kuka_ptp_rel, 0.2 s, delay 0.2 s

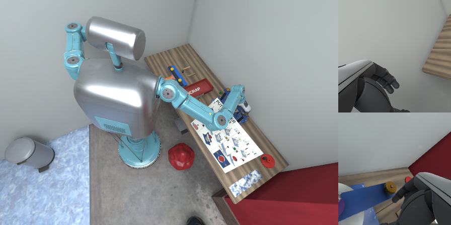R joints -32 63 39 87 31 -92 92, 220 -737 157, 0 0 -100, -37 -93 0, 30, tips 15 16 124, 15 78 126, 6 43 74. L joints 88 36 -86 129 50 -105 103, 423 133 278, 3 1 -100, -96 -29 -3, 46, tips 16 -16 125, 22 -77 125, 4 -77 125. Torso joints 421. Base. Camera -416 -295 1107, 46 4 -88, 23 -97 8

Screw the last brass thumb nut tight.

R: PTP_REL {A1 7.64, A2 4.59, A3 -9.97, A4 -8.74, A5 3.88, A6 4.96, A7 -1.31}
L: PTP_REL {A1 0.22, A2 -0.02, A3 0.21, A4 -0.03, A5 0.30, A6 -0.12, A7 -0.10}
L: GRIP(46.3)
SET_torso({t1 -1.9})
